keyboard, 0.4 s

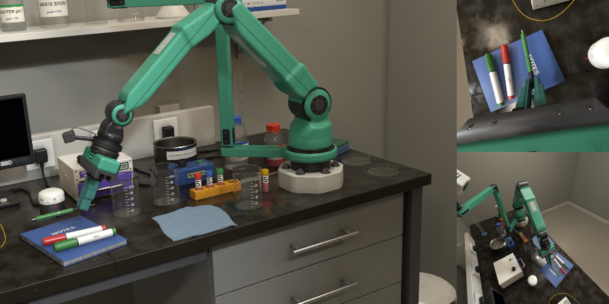R -350 478 1322, -42 89 -20, -50 -4 87, 7. Camera 1445, -1 27 96, 100 5 0

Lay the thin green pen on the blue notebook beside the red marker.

> a1 f23 s2 k1 e1 x7
